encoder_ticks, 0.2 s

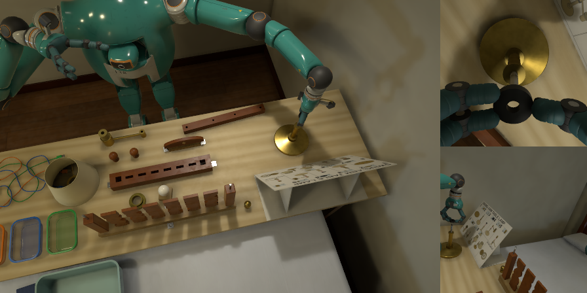R joints 73 55 -1 136 73 -67 109, 389 -53 545, 57 82 -7, 79 -53 32, 126, tips 0 -75 146, 12 74 147, -12 74 147. L joints 85 77 -67 40 -86 95 -52, 514 608 205, 0 1 -100, 82 -57 -1, 24, tips 0 23 129, 12 -19 130, -12 -19 130. Torso joints 469. Base. Camera 1039 175 1217, -42 9 -90, 21 98 0
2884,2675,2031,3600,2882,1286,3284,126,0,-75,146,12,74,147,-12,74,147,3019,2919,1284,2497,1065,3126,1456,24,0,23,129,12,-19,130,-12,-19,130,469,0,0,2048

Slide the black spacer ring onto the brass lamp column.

2884,2675,2031,3600,2882,1286,3284,126,0,-75,146,12,74,147,-12,74,147,3010,2929,1286,2523,1068,3116,1470,9,0,20,128,12,-16,129,-12,-17,129,469,0,0,2048
